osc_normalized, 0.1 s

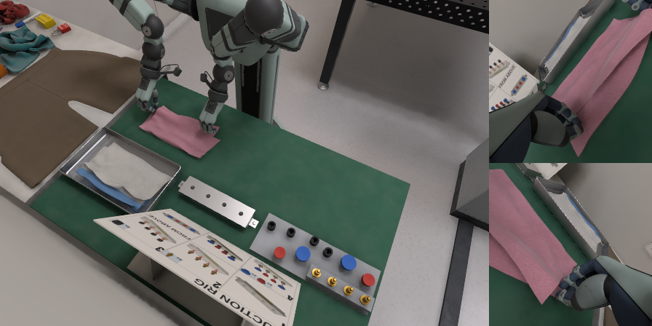R 427 -127 27, -1 1 -100, 100 2 -1, 0, tips 14 31 105, 18 44 104, 4 42 102, -10 40 98. L 392 90 12, 0 0 -100, -100 -1 0, 0, tips 14 -36 104, 18 -43 103, 4 -39 100, -10 -39 96. Base. Camera 869 518 802, -45 -27 -85, -51 86 -1

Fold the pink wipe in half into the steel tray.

[0.000, 0.000, 0.000, 0.000, 0.000, 0.000, 1.00, 0.000, 0.000, 0.000, 0.000, 0.000, 0.000, 0.000, 0.000, 0.000, 0.000, 0.000, 0.000, 0.002, 0.001, 0.012, 0.000, 0.000, 0.000, 1.00, 0.000, 0.000, 0.000, 0.000, 0.000, 0.000, 0.000, 0.000, 0.000, 0.000, 0.000, 0.000, 0.000, 0.000, 0.000]
